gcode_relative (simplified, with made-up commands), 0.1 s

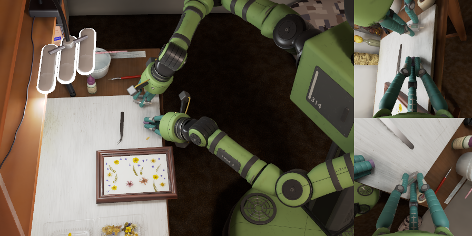R 420 -445 32, 28 -31 -91, 60 -68 42, 23. L 447 -355 29, 25 -81 -53, -91 0 -42, 9. Camera 984 539 1346, -36 -51 -78, -83 56 2

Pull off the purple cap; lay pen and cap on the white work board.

T1 G91 G1 X0.0 Y0.0 Z0.0 A0.0 B0.0 C0.0 S0.1
T2 G91 G1 X0.0 Y0.0 Z0.0 A0.0 B0.0 C0.0 S0.0
